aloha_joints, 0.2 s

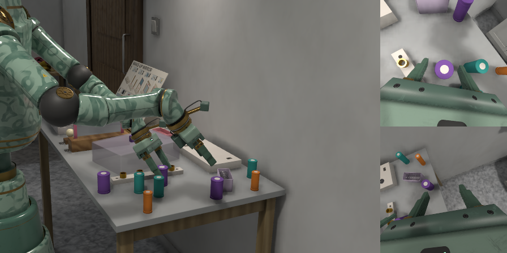R joints 50 44 -53 83 59 -63 -134, 625 -312 177, 62 6 -79, 11 -99 1, 73. L joints 51 -4 -79 54 38 -53 -127, 539 -99 54, 49 -31 -81, -52 -85 1, 73. Torso joints 384. Base. Camera 282 -1509 634, 23 93 -28, 97 -23 3
[0.895, -0.071, -1.373, 0.946, 0.665, -0.920, -2.210, 0.66, 0.869, 0.768, -0.927, 1.446, 1.021, -1.094, -2.343, 0.67, 0.384, 0.000, 0.000, 0.000]

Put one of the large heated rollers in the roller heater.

[0.890, -0.082, -1.379, 0.914, 0.656, -0.892, -2.219, 0.50, 0.869, 0.768, -0.927, 1.446, 1.021, -1.093, -2.343, 0.67, 0.384, 0.000, 0.000, 0.000]
